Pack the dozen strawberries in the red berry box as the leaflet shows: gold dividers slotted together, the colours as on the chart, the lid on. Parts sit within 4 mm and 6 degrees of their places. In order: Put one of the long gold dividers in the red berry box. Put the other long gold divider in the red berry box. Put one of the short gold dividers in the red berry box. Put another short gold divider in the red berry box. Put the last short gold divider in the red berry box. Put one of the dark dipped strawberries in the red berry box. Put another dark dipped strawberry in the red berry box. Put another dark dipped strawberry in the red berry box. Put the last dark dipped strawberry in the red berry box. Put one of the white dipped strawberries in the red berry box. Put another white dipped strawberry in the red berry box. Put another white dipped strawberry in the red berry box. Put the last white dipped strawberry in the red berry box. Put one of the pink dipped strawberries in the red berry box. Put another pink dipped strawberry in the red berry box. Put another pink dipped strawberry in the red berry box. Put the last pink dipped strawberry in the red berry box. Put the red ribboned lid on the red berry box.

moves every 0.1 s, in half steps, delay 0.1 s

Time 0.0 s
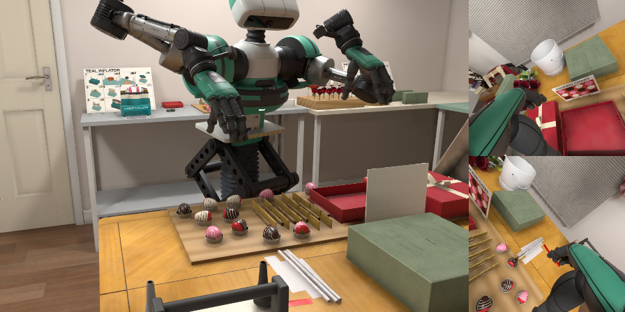C514 R499544477500600501564501423096t515488623i521606624m504606625r487607622l472604602e420478549 L588531528500600500437500578096t515512623i521394624m504394625r487393622l472396602e617530603

hold
B499498498
B497492492
B494483483
B490475475
L490498497 B487468468
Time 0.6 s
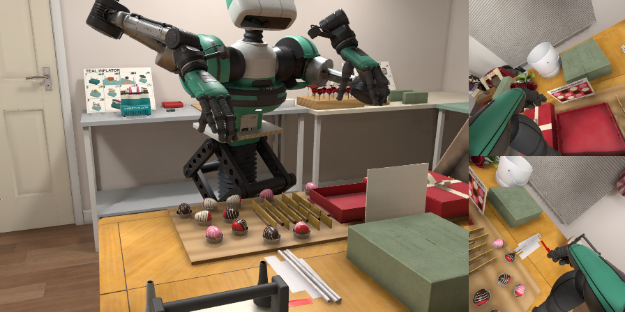C514 R488544476499600500560501420096t515488623i521606624m504606625r487607622l472604602e411478551 L578531524500600500440500580096t515512623i521394624m504394625r487393622l472396602e610530597

B484462462
B482458457
B481455455
R498498502 B481454454
B481455455
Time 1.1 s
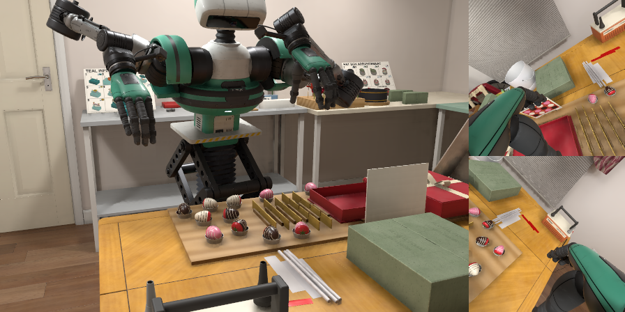C514 R443544475500600501548501412096t515488623i521606624m504606625r487607622l472604602e379478561 L540531509500600500453500588096t515512623i521394624m504394625r487393622l472396602e582530577

B482458457
B485462462
B487468468
B490476476
B494484484
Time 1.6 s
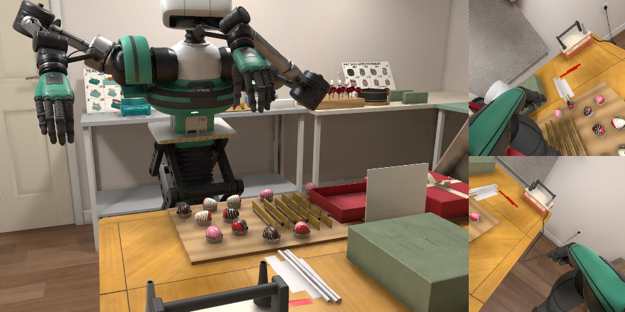C514 R405544480500600501537501407096t515488623i521606624m504606625r487607622l472604602e354478573 L505531501501600501464500593096t515512623i521394624m504394625r487393622l472396602e557530564

B497492492
hold
hold
hold
hold
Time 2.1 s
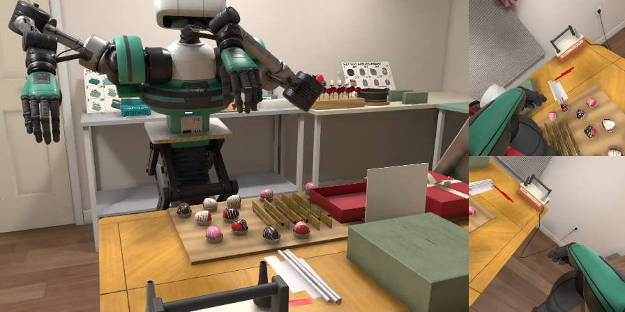C514 R402544481500600501535501406096t515488623i521606624m504606625r487607622l472604602e351478575 L503531501500600500465500594096t515512623i521394624m504394625r487393622l472396602e554530562

hold
R500504500 L500504500
R502514500e494528497 L502516500e508508497
R502532500e492554497 L502532498e511522493
R502548498502500500500e494568497 L500548498502500500500e515534489
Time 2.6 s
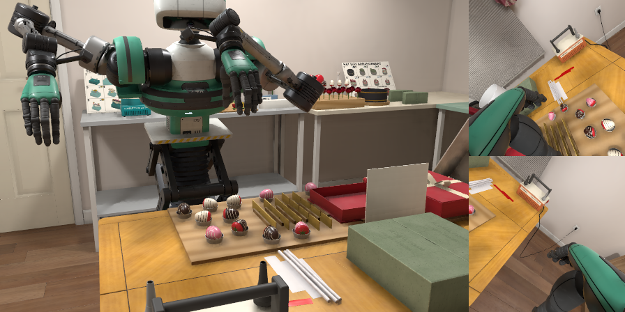C514 R402547481500600501535501406096t515488623i521606624m504606625r487607622l472604602e350483574 L503535501500600500465500594096t515512623i521394624m504394625r487393622l472396602e555532562

R500558496e498564496 L500556496e519538488
R500556498e502558498 L502554498e519536488
R500546502e504552502 L502546500500500502500e517534487
R500542502e504550502 L500542502e517532485
R500542500e506550501 L500542500e517530485
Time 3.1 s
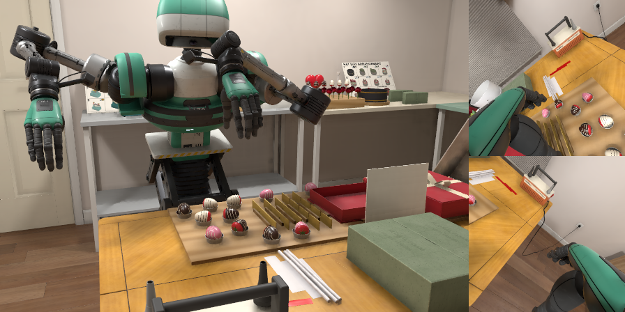C514 R402561481500600501535501406096t515488623i521606624m504606625r487607622l472604602e350497574 L503548500500600501465499594096t515512623i521394624m504394625r487393622l472396602e560542559

R500544500e506550501 L500542500e515530483
R500540500e506550503 L498540500e515530483
R500538502e506550505 L498538502e515528483
R500536502e507552507 L498534502e515524483
R498528502e507554511 L500526502e512522481
